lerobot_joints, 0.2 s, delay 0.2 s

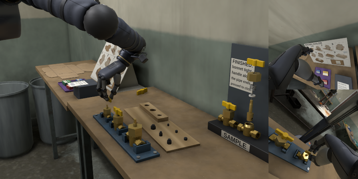R joints -28 69 4 105 99 -98 -136, 226 -412 102, -2 13 -99, -81 57 9, 5, tips 15 35 124, 24 55 126, 6 56 125, -10 43 56, -22 42 51. L joints 93 0 -73 79 53 -98 71, 581 -93 427, 0 0 -100, -100 0 0, 96, tips 15 12 123, 21 -106 124, 4 -106 125, -13 -107 122, -28 -104 102. Torso joints 853. Base. Camera -624 -1000 448, 83 47 -30, 48 -88 -3
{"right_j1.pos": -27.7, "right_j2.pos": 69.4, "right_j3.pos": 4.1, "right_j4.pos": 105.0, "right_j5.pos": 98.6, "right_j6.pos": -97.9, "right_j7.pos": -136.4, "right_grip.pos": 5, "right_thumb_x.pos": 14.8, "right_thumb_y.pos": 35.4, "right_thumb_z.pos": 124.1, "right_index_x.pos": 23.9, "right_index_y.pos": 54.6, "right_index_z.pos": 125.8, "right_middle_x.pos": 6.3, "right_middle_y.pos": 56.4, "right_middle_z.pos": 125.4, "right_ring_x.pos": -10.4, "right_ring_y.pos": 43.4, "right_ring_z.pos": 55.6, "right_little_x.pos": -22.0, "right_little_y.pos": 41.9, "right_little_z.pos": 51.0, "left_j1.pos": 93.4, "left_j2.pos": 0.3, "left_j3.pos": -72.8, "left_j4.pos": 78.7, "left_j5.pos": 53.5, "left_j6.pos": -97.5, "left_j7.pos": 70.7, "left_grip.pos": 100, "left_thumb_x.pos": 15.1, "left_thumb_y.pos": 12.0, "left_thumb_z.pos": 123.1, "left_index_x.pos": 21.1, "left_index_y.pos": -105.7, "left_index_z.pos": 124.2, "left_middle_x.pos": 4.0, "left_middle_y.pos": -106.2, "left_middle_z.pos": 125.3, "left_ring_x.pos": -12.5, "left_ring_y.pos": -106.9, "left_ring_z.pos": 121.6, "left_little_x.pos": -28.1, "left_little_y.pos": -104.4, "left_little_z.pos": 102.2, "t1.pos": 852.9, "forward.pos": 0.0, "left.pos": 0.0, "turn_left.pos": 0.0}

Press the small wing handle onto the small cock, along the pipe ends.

{"right_j1.pos": -25.5, "right_j2.pos": 68.6, "right_j3.pos": 0.7, "right_j4.pos": 105.5, "right_j5.pos": 96.8, "right_j6.pos": -97.8, "right_j7.pos": -137.7, "right_grip.pos": 0, "right_thumb_x.pos": 15.8, "right_thumb_y.pos": 44.4, "right_thumb_z.pos": 121.1, "right_index_x.pos": 22.9, "right_index_y.pos": 49.6, "right_index_z.pos": 123.8, "right_middle_x.pos": 6.3, "right_middle_y.pos": 51.4, "right_middle_z.pos": 123.4, "right_ring_x.pos": -10.7, "right_ring_y.pos": 43.7, "right_ring_z.pos": 55.3, "right_little_x.pos": -21.6, "right_little_y.pos": 41.9, "right_little_z.pos": 51.1, "left_j1.pos": 93.4, "left_j2.pos": 0.4, "left_j3.pos": -72.8, "left_j4.pos": 78.7, "left_j5.pos": 53.5, "left_j6.pos": -97.5, "left_j7.pos": 70.7, "left_grip.pos": 100, "left_thumb_x.pos": 15.1, "left_thumb_y.pos": 12.0, "left_thumb_z.pos": 123.1, "left_index_x.pos": 21.1, "left_index_y.pos": -105.7, "left_index_z.pos": 124.2, "left_middle_x.pos": 4.0, "left_middle_y.pos": -106.2, "left_middle_z.pos": 125.3, "left_ring_x.pos": -12.5, "left_ring_y.pos": -106.9, "left_ring_z.pos": 121.6, "left_little_x.pos": -28.1, "left_little_y.pos": -104.4, "left_little_z.pos": 102.2, "t1.pos": 852.9, "forward.pos": 0.0, "left.pos": -0.1, "turn_left.pos": 0.0}
